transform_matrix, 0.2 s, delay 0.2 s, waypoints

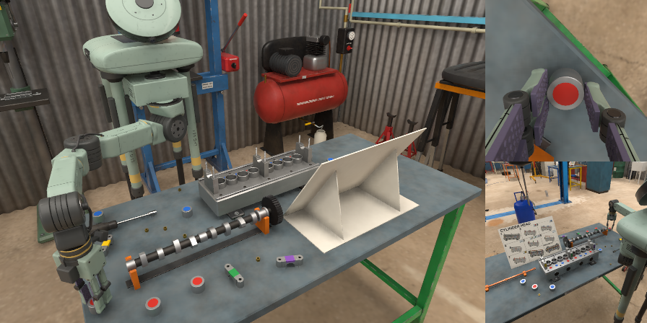R 759 -380 36, 0 0 -100, -72 -69 0, 34. Base. Camera 1382 -326 652, -77 43 -47, 50 86 -3
matrix: 0.693 -0.721 0.000 0.759 -0.721 -0.693 0.003 -0.380 -0.002 -0.002 -1.000 0.036; gripper: 0.034
base: 0.000 0.000 0.000

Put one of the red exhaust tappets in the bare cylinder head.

matrix: 0.693 -0.721 0.001 0.759 -0.721 -0.693 0.004 -0.380 -0.002 -0.003 -1.000 0.042; gripper: 0.030
